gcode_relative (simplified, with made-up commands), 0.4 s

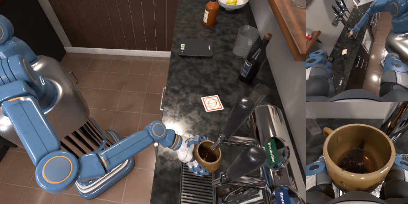R 433 -664 1034, 54 -68 -50, -78 -62 0, 105, tips 0 -65 117, 15 61 118, -16 65 118. L 390 63 1504, -10 -84 -54, -85 35 -38, 115, tips 0 72 116, 15 -71 117, -15 -71 117. Camera 177 -756 1715, 30 50 -81, 80 -59 -6

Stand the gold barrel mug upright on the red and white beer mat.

T1 G91 G1 X68.7 Y47.3 Z3.4 A-0.3 B0.0 C7.3 S90.7
